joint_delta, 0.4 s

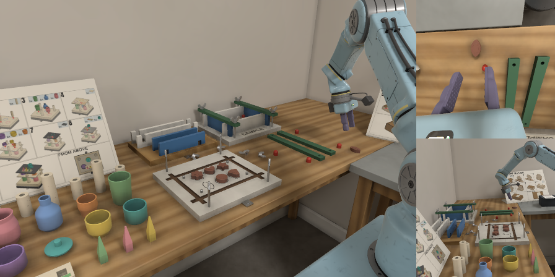R joints 36 51 -8 77 -31 76 -68, 465 -415 889, -32 -6 -94, -17 99 0, 41. Torso joints 498. Camera -42 525 1251, 75 -53 -39, -58 -82 -1

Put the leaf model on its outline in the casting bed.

R588463546609665289605492
